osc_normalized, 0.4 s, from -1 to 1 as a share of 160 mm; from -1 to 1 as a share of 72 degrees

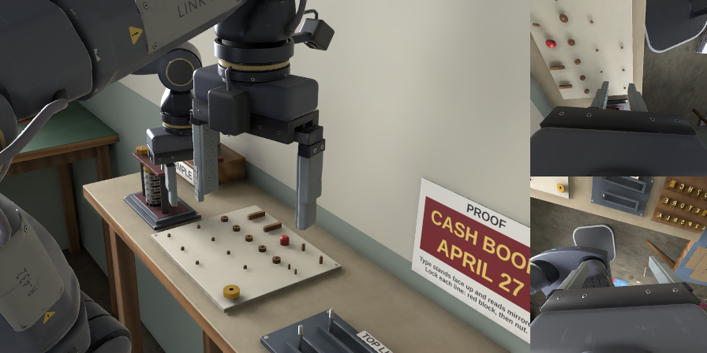R 232 -306 300, 0 0 -100, 0 -100 0, 110. L 484 48 100, 0 1 -100, -87 49 0, 34. Camera -198 -657 567, 72 56 -41, 62 -79 0

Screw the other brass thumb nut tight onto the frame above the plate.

[0.002, -0.003, -0.001, 0.000, 0.000, 0.000, -1.00, -0.158, -0.376, -0.143, -0.001, -0.004, 0.224, 0.38]
